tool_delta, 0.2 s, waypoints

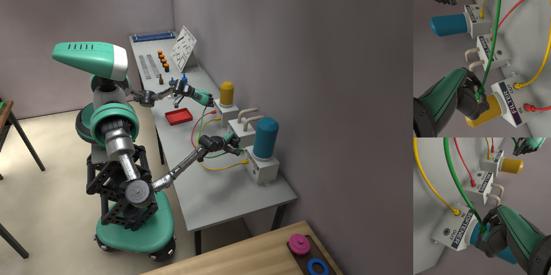R 160 833 891, 83 55 -5, 0 8 100, 5, tips 18 32 107, 19 61 109, 7 45 63, -10 43 56, -22 42 51. L 26 818 1283, 57 55 61, -69 -7 72, 4, tips 19 -33 106, 18 -60 109, 7 -45 63, -10 -43 55, -22 -42 50. Base. Camera 1015, 0 64 76, 100 0 0

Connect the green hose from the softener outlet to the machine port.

R491483504485498490495t502520486i503480487m500500500r500499500l500500500 L507451480517498511496t500483491i504520486m500500501r500500500l500500500 B500500500
